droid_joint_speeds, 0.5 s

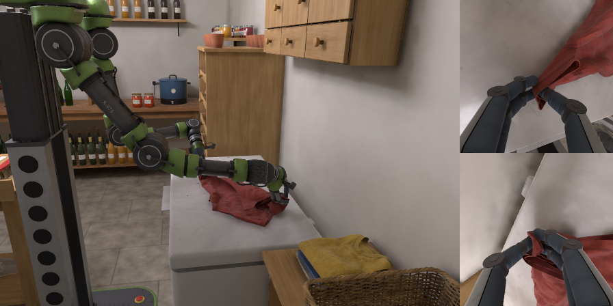R joints 3 28 55 67 -42 102, 765 -144 913, 40 29 -87, -67 -56 -49, 0, tips 0 -8 145, 12 4 147, -12 4 146. L joints 17 -1 95 61 -101 74, 486 190 895, 21 -34 -92, -8 -94 33, 0, tips 0 6 146, 12 -6 147, -12 -4 147. Torso joints 723. Base. Camera 392 -1234 1484, 14 94 -32, 99 -14 1

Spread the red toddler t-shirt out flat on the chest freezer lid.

[0.00, 0.00, 0.00, 0.00, 0.00, 0.00, 1.00, 0.000, 0.000, 0.000, 0.000, 0.000, 0.000, 0.000, 0.000, 0.000, -0.04, -0.02, 0.02, -0.10, 0.05, -0.01, 0.63, 0.000, 0.110, 0.034, 0.000, -0.092, 0.022, 0.000, -0.099, 0.023, 0.000, 0.000, 0.000, 0.000]
